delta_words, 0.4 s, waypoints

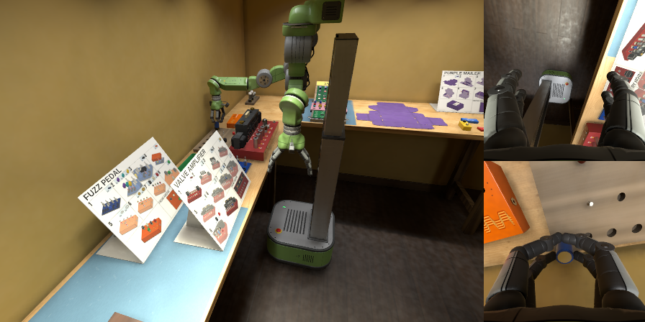R -185 640 1598, 0 100 0, -45 0 -89, 0, tips 19 -9 142, 18 3 139, -18 21 146, -18 -21 146. L 156 519 798, 0 100 0, -98 0 18, 126, tips 18 74 147, 18 -74 147, -18 -74 147, -18 74 147. Base. Camera 722, -2 51 86, 100 4 0

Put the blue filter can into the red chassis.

R right 9 up 31 near 3 ccw 2 open 24t500489505i500517508m500498501r500502502 L right 0 B500500500
